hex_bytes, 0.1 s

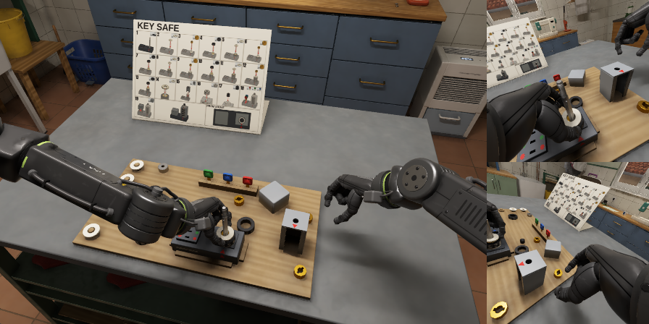R 178 530 418, -39 92 -10, -26 0 97, 18, tips 13 18 104, 13 61 104, 6 36 62, -8 34 56, -18 33 50. L -41 563 391, 44 89 -11, -24 0 -97, 22, tips 12 -15 104, 13 -62 106, 5 -38 52, -8 -36 47, -18 -35 43. Base. Camera 638, 0 69 73, 100 1 0

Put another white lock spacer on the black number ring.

7E188989F82A7F47B0E6A80F8977DE80E7717DD80D8007EF8008007F08008007F08377FE777800800800A898008218008067D180780080382D80180380E7FB80D827800800800
